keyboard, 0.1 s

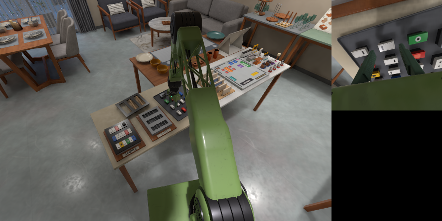R 61 931 879, 0 100 0, -61 0 80, 60. Head -11 49. Camera 987, 0 75 66, 100 0 0

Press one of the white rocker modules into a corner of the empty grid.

-
